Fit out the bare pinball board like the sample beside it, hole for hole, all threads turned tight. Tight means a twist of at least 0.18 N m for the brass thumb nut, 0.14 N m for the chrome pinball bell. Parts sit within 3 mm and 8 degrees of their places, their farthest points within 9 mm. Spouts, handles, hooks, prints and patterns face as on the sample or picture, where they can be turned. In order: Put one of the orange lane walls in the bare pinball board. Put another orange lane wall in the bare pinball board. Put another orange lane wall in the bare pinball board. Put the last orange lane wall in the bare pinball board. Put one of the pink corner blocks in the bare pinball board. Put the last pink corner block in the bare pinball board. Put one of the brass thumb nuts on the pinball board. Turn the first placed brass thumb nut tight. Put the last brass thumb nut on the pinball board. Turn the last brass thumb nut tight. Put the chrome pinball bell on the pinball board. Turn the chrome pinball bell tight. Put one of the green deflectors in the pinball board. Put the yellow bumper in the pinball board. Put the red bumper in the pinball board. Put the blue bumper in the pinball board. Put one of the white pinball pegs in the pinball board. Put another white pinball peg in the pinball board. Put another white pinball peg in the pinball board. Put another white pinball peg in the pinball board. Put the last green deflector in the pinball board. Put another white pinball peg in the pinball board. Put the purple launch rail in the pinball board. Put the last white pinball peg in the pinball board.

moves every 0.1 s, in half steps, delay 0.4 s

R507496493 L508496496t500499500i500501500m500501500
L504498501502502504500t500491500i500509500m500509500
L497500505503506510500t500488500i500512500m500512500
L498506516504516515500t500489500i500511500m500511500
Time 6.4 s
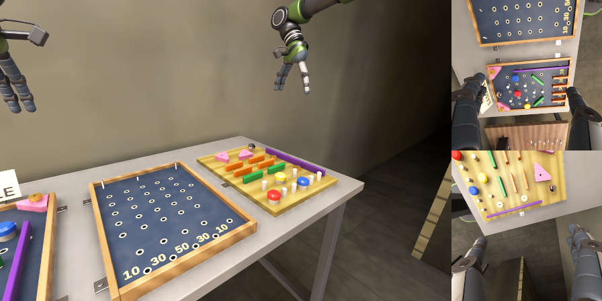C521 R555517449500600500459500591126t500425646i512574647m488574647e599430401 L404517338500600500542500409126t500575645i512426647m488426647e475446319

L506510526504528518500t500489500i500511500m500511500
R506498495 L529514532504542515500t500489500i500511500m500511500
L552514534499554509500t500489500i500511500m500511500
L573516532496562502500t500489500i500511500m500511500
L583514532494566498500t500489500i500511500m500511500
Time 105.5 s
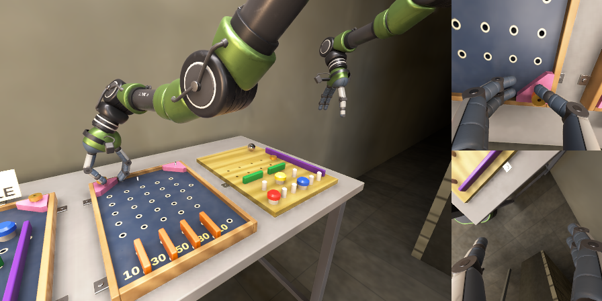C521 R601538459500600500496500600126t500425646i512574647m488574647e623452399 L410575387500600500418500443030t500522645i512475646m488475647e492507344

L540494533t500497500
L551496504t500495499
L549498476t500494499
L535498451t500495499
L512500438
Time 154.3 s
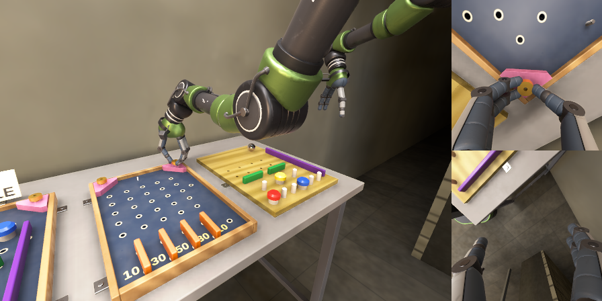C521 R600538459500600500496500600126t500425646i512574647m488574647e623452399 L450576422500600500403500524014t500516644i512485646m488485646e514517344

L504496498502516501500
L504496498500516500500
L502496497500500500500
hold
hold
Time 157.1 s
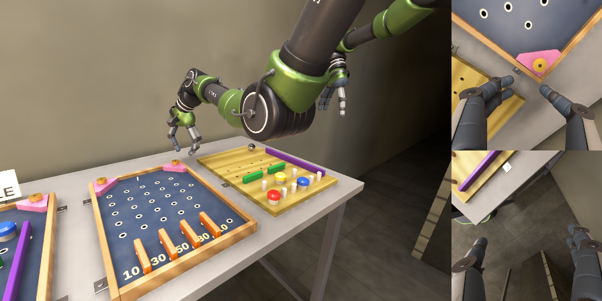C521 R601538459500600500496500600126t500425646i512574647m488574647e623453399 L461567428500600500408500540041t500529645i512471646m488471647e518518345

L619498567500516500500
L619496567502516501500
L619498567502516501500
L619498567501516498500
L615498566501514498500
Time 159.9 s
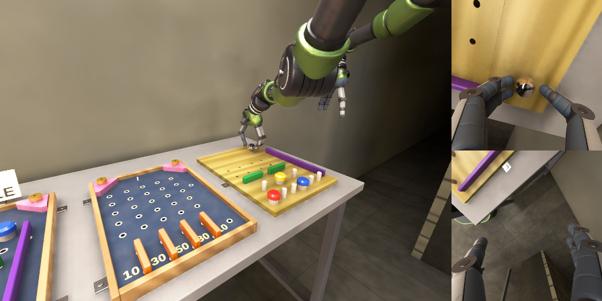C521 R601538459500600500496500600126t500425646i512574647m488574647e623452399 L523578467500600500424500565041t500529645i512471646m488471647e538502371

L502502494t500489500i500511500m500512500
Li500511500
Lt500490500i500511500m500511500
Lt500499499i500500499m500501499
Lt500494497i500502498m500505497
Lt500489495i500506497m500508496
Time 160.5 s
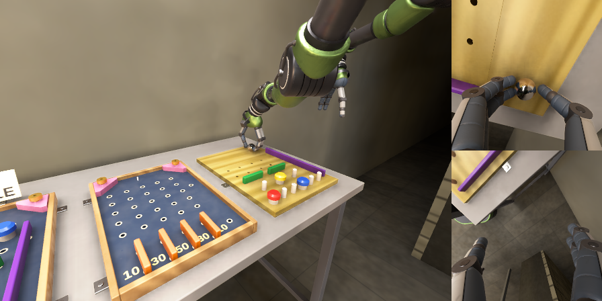C521 R601538459500600500496500600126t500425646i512574647m488574647e623452399 L523579467500600500424500565030t500524645i512476646m488477647e538502371

L500496497
L500488497t500489497i500508498m500511497
L500478497501500498500
L494458491501498498500
L483440486500494500500
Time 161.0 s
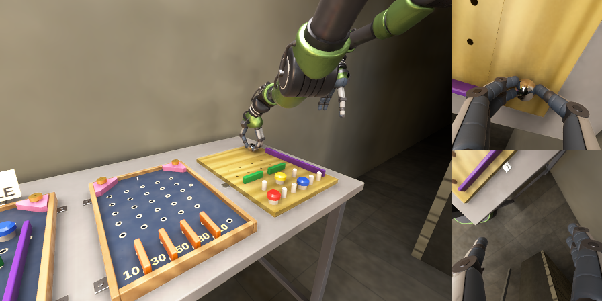C521 R601538459500600500496500600126t500425646i512574647m488574647e623452399 L523579467500600500424500565025t500521644i512480646m488478646e538502371

L460434469500484500500
L435442454500476500500
L412464438500466500500
L398482430500462500500
L391494425500458500500
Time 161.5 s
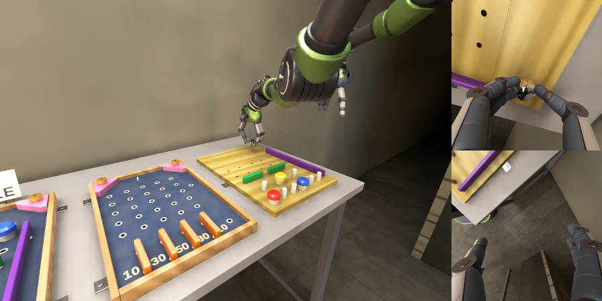C521 R601538459500600500496500600126t500425646i512574647m488574647e623452399 L521572466500600500422500563024t500521645i512480646m488479646e538505368

L388498426500458500500
L388498426499458502500
L389500424497458500500
L389498424499458502500
L389498424500458500500
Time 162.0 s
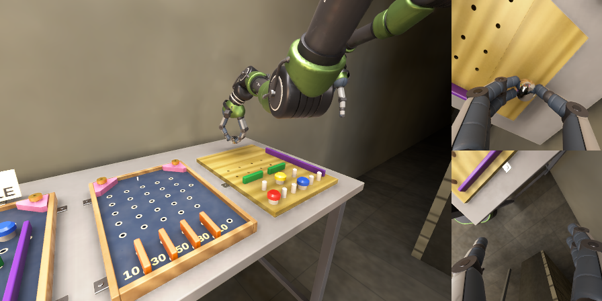C521 R601538459500600500496500600126t500425646i512574647m488574647e623452399 L501566452500600501408500540024t500521645i512480646m488479646e531512359

L389498424500458500500
L391498425500458500500
L391498425499458502500
L391496425499458502500
L389496424499456502500
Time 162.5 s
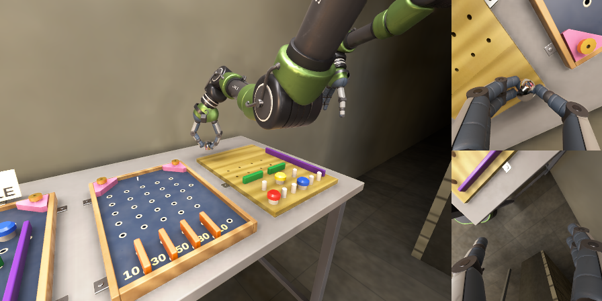C521 R601538459500600500496500600126t500425646i512574647m488574647e623452399 L475566435500600501400500508024t500521645i512480646m488479646e523515352

L389496424500458500500
L391498425500458500500
L393498427500458500500
L399500431499460502500
L409502438499466502500
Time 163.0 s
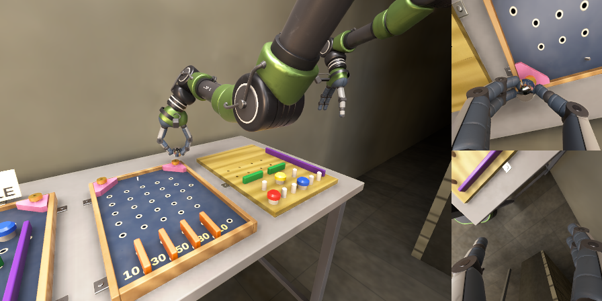C521 R601538459500600500496500600126t500425646i512574647m488574647e623452399 L450566419500600501403500475024t500521645i512480646m488479646e514515348

L435518454499474502500
L460532469500484500500
L483536486
L496528492
L502514497
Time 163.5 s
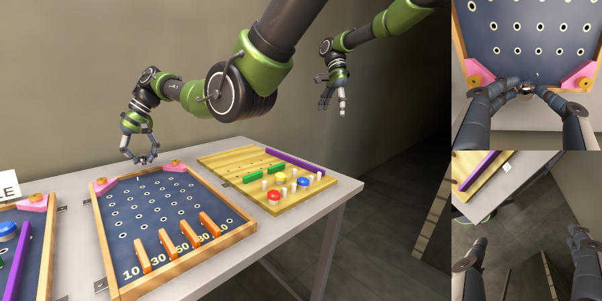C521 R600538459500600500496500600126t500425646i512574647m488574647e623452399 L427567404500600501415501448024t500521645i512480646m488479646e502510348

hold
hold
hold
hold
hold
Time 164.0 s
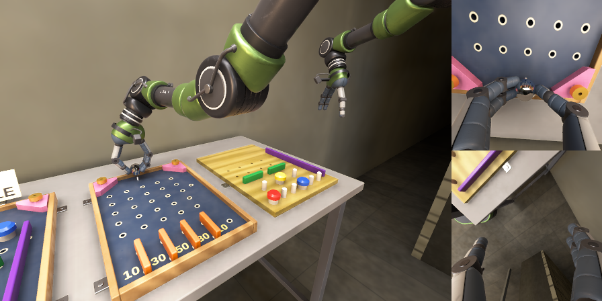C521 R601538459500600500496500600126t500425646i512574647m488574647e623452399 L424574401501600501418501443024t500521645i512480646m488479646e498508348

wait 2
L504500498
L505504496499500502500
L505508496
L505508496
L502508497
L502510497
L502510497
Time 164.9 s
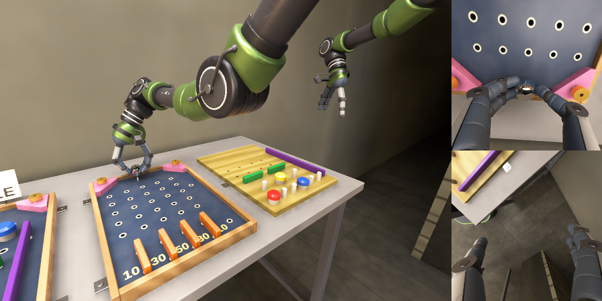C521 R601538459500600500496500600126t500425646i512574647m488574647e623452399 L424574401500600501418501443024t500521645i512480646m488479646e498508348

L502510497
L501508498
L501504498
L502496497
hold
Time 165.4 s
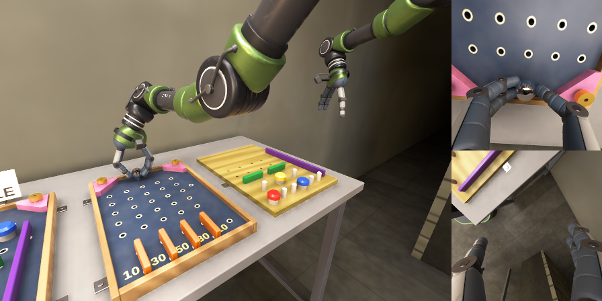C521 R601538459500600500496500600126t500425646i512574647m488574647e623452399 L424577401500600500417500444024t500521645i512480646m488479646e498508348

L501498498
hold
hold
hold
Lt500491497i500506499m500510497
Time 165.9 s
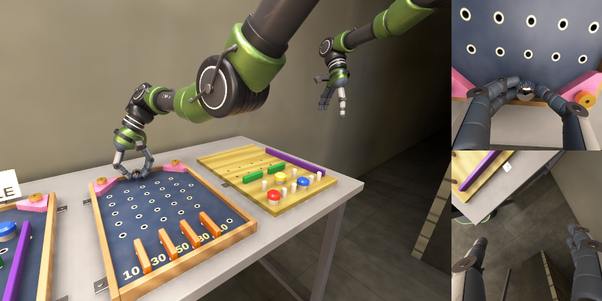C521 R601538459500600500496500600126t500425646i512574647m488574647e623453399 L424578401500600500418500443024t500521645i512480646m488479646e498508348

L503498500t500496499i500502500m500504499
Lt500501500i500499500m500499500
Lt500502500i500498500m500498500
Lt500503500i500497500m500497500
Lt500504500i500496500m500496500
Lt500506500i500494500m500495500
hold
L502496497i500496500
hold
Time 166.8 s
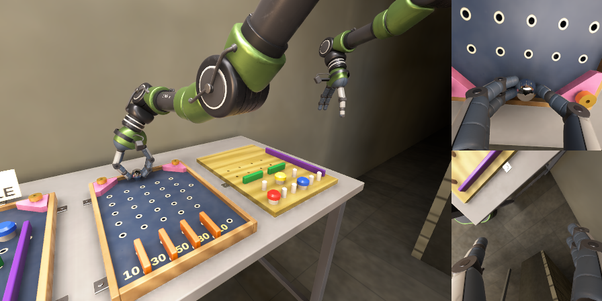C521 R601538459500600500496500600126t500425646i512574647m488574647e623453399 L424578401500600500418500443029t500523645i512478646m488477646e498508348

hold
L508490503505500493500
L515480510509500487500
L515478528509498487500
L513486548
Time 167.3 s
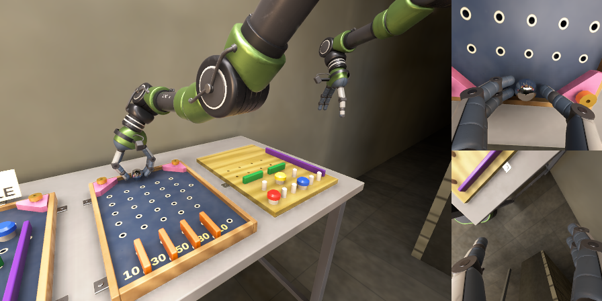C521 R601538459500600500496500600126t500425646i512574647m488574647e623452399 L424578401500600500417500443040t500529645i512472646m488472646e498508348

L522492555t500498500
L540496551t500494500
L555498522t500492499
L560498491t500491499
L546498456t500494499
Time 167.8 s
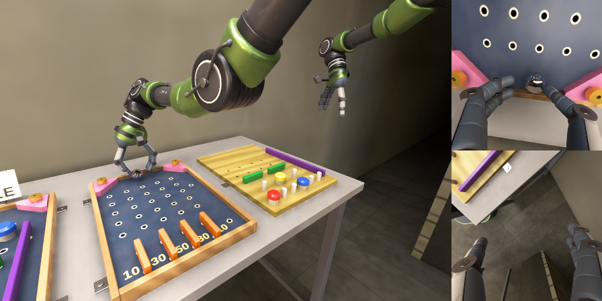C521 R600538459500600500496500600126t500425646i512574647m488574647e623452399 L426576406506600505418508443046t500535646i512472646m488472646e496506350

L522498437t500498500
L491498437t500501500
L467500450t500503500
L452500478t500505501
L448498507t500507501
